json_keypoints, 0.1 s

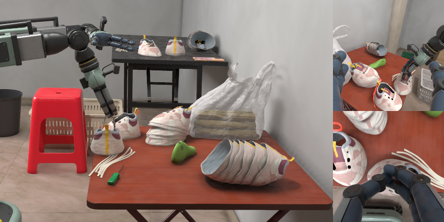R 605 -62 116, 42 -1 -91, 10 -99 6, 0, tips 0 -2 144, 12 0 146, -12 -1 146. L 609 203 293, 43 -90 -7, -90 -43 10, 126, tips 0 75 145, 12 -74 147, -12 -74 147. Camera 613 -1459 508, 12 96 -26, 99 -11 5
{"right": {"points": [554.6, -60.3, 224.7, 604.5, -51.8, 115.4, 606.4, -71.7, 116.6], "thumb": [0.0, -1.8, 144.3], "index": [11.5, 0.3, 146.4], "middle": [-11.5, -0.5, 146.2]}, "left": {"points": [557.4, 311.0, 300.9, 543.2, 171.2, 299.9, 674.2, 234.4, 285.4], "thumb": [0.0, 75.2, 145.4], "index": [11.5, -74.1, 146.5], "middle": [-11.5, -74.1, 146.5]}}

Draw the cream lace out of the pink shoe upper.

{"right": {"points": [561.6, -61.2, 268.0, 611.5, -52.9, 158.7, 613.4, -72.7, 159.9], "thumb": [0.0, 15.9, 133.5], "index": [11.5, -16.3, 137.7], "middle": [-11.5, -16.0, 137.4]}, "left": {"points": [557.6, 310.9, 300.9, 543.4, 171.1, 299.8, 674.4, 234.3, 285.3]}}
